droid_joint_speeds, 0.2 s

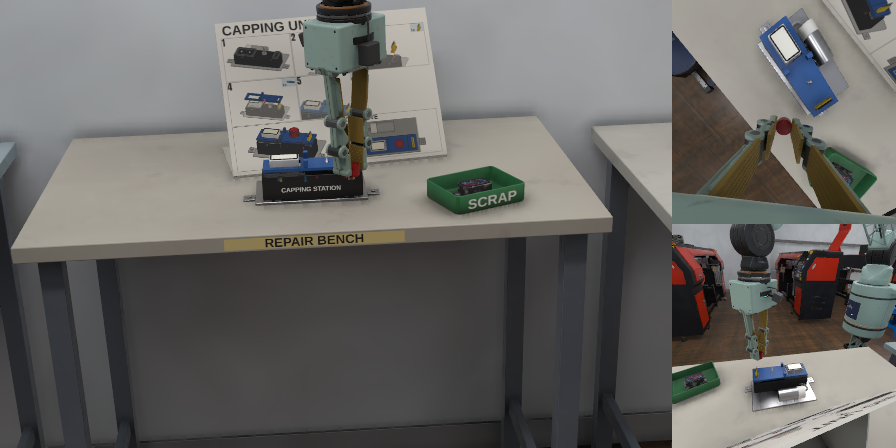R joints -28 55 86 0 39 -107, 815 420 97, 1 0 -100, 69 72 0, 28. Torso joints 258. Camera 725 -1383 702, 3 93 -37, 100 -5 -4

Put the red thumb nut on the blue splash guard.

[-0.10, -0.10, -0.01, 0.03, 0.09, -1.52, 1.00, 0.000]
